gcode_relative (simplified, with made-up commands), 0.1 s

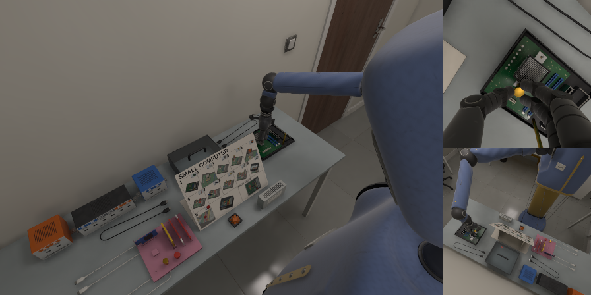R 730 -589 77, 0 0 -100, 49 -87 0, 9, tips 0 -16 177, 15 15 177, -15 16 177. Base. Camera 135 196 1065, 52 -42 -74, -65 -76 -3

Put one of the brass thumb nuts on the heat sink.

G91 G1 X0.0 Y0.0 Z0.0 A0.0 B0.0 C0.0 S0.0
